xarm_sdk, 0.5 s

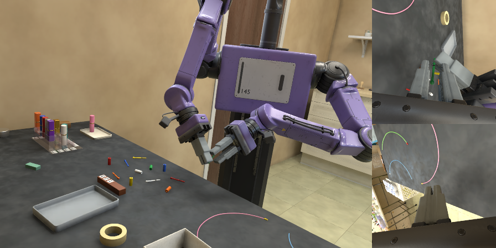R 468 -160 122, 44 52 -73, -36 -64 -67, 2. L 442 -131 128, 60 -64 -49, 9 -55 83, 20. Camera 1291 -124 445, -96 -12 -27, -15 98 10
right.set_servo_cartesian([468.2, -159.7, 121.8, -137.3, -5.5, -34.3])
right.set_gripper_position(21)
left.set_servo_cartesian([441.5, -130.9, 127.5, 120.3, -15.5, 34.1])
left.set_gripper_position(180)

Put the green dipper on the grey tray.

right.set_servo_cartesian([481.0, -172.9, 118.6, -138.5, -6.9, -34.2])
right.set_gripper_position(0)
left.set_servo_cartesian([428.1, -121.8, 131.3, 120.3, -15.5, 34.1])
left.set_gripper_position(178)
